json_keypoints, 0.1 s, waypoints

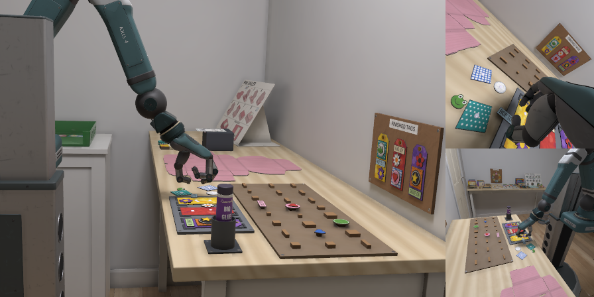R 43 -443 30, 0 0 -100, -7 -100 0, 12, tips 18 28 106, 17 66 108, 6 43 75. Base. Camera -1187 -303 343, 97 -16 -17, -16 -99 4
{"arm": {"points": [43.7, -442.5, 150.3, 44.3, -426.7, 30.3, 42.2, -458.9, 30.4], "thumb": [17.9, 27.6, 106.2], "index": [17.5, 66.4, 107.6], "middle": [6.2, 43.5, 74.6]}, "base": [0.0, 0.0, 0.000]}

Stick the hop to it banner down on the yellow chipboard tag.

{"arm": {"points": [44.6, -441.3, 125.4, 45.2, -425.4, 5.3, 43.0, -458.0, 5.4], "thumb": [18.0, 26.8, 106.2], "index": [17.4, 66.6, 107.6], "middle": [6.5, 43.7, 74.7]}, "base": [0.6, 0.0, 0.000]}
